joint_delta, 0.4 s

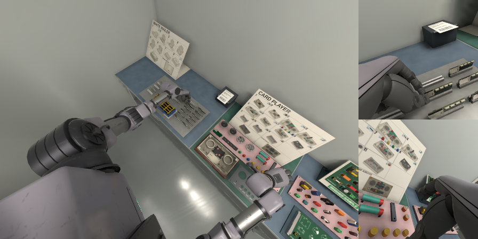R joints 12 -4 90 150 47 -156, 619 -190 138, 34 -19 -92, 88 -27 38, 96, tips 15 -12 123, 26 105 124, 5 106 125, -16 106 122, -40 102 103. L joints 14 30 63 56 -46 -7, 536 466 42, 7 -37 -93, -98 -19 0, 0, tips 22 -37 125, 21 -52 125, 5 -36 73, -11 -33 67, -26 -32 63. Torso joints 578. Base. Camera 193 51 869, 23 36 -90, 84 -55 0

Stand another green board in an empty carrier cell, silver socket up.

L396538709295442665500t500492497i499507497m500501500r500500500l500500499
